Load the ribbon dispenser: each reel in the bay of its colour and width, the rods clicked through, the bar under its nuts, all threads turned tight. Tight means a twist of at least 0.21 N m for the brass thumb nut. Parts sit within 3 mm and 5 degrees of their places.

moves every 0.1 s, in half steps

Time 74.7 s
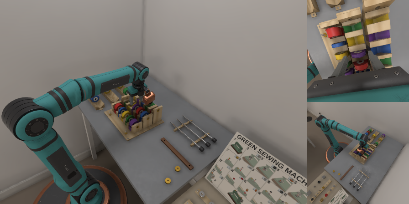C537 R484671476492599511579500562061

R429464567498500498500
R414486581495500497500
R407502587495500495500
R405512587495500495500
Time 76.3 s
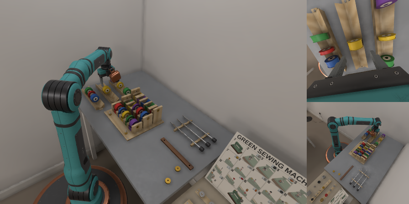C537 R428678530500600500579500561072

R474518520
R487514507
hold
hold
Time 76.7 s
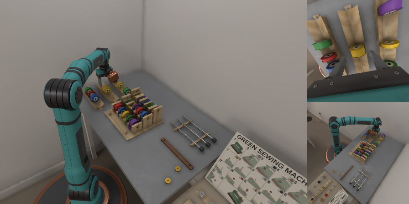C537 R425681533500600500579500562072

hold
hold
R500510498
R499524496
R499542496
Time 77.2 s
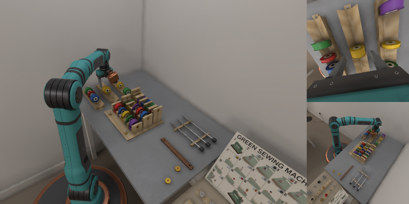C537 R425683533500600500579500562072

R499554496
R500548498
R500536498
hold
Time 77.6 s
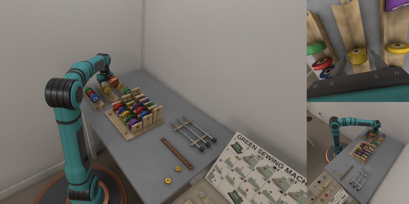C537 R425690533500600500579500562072

R497506497
hold
hold
R500498498
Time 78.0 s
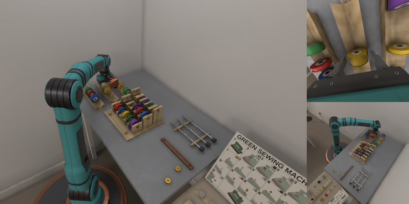C537 R425692533500600500579500562072

R500498498500500500476
hold
hold
hold
R500490498
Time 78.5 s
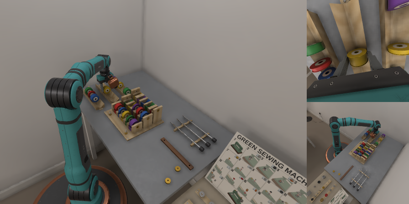C537 R425692533500600500579500562055

R500480498
R500458498500500500490
R498434498
R509418488
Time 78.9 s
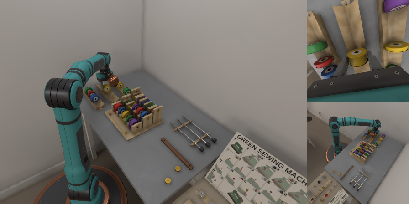C537 R425688533500600500579500561055

R528414471
R552424447
R572440428
R586456417
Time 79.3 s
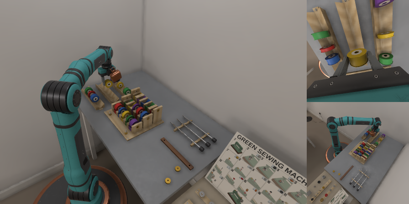C537 R432674526499600500579501561055

R592466409
R594474407
R596480406
R596484406
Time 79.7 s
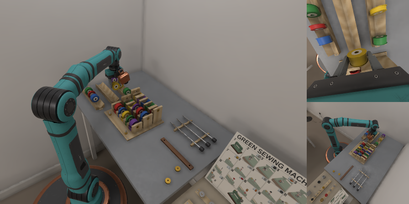C537 R446670514499600500579501562055

R598486406
R598488406
R598490406
R594494409
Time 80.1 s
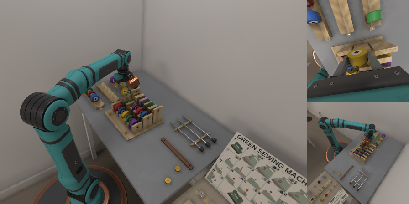C537 R464668496499600500579501562055

R587500414
R570512431
R547530452500500498500
R525538474
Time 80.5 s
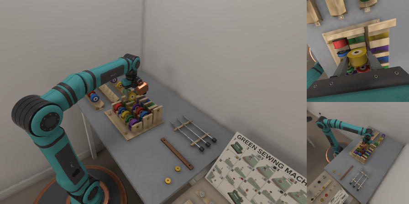C537 R477670484499600500579501562055

R510534490
R501522496
R500510498
hold
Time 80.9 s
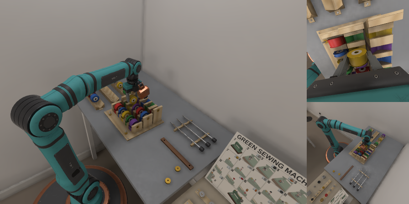C537 R478674483500600500579500562055

hold
hold
R498510498
R498522498
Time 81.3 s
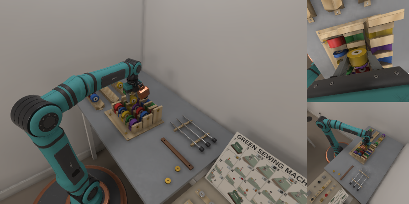C537 R478675483500600500579500562055

R498534498
R498538498
R498532498
R498524498
